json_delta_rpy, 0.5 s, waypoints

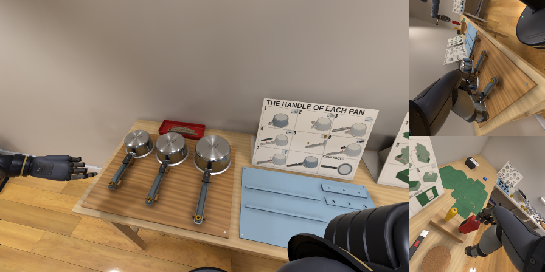R -112 -878 1041, 0 1 -100, -51 -86 -1, 72, tips 16 3 125, 21 91 126, 4 90 125, -12 91 122, -27 92 108. L 594 238 913, 45 -37 -82, 56 82 -6, 51, tips 15 -1 124, 15 -92 125, 6 -43 75, -10 -40 66, -21 -39 59. Base. Head -23 46. Camera 125 -32 1435, 64 -27 -72, -39 -92 0

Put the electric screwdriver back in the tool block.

{"right": {"position": {"x": 2.4, "y": 23.0, "z": 2.9}, "grip": 1.00, "thumb": {"thumb_x": -0.2, "thumb_y": -14.0, "thumb_z": -1.0}, "index": {"index_x": 0.0, "index_y": 13.1, "index_z": -0.9}, "middle": {"middle_x": 0.0, "middle_y": 14.0, "middle_z": 0.0}, "ring": {"ring_x": 0.0, "ring_y": 11.0, "ring_z": 0.0}, "little": {"little_x": 0.0, "little_y": 9.9, "little_z": -4.3}}, "left": {"position": {"x": 0.0, "y": 0.3, "z": 0.0}, "grip": 0.54, "thumb": {"thumb_x": 0.6, "thumb_y": 0.0, "thumb_z": 0.6}, "index": {"index_x": 0.0, "index_y": -0.2, "index_z": 0.0}, "middle": {"middle_x": -0.1, "middle_y": -0.1, "middle_z": -0.1}, "ring": {"ring_x": 0.0, "ring_y": -0.1, "ring_z": 0.1}, "little": {"little_x": -0.5, "little_y": 0.2, "little_z": 0.0}}, "head": {"pan": -0.1, "tilt": 0.0}}
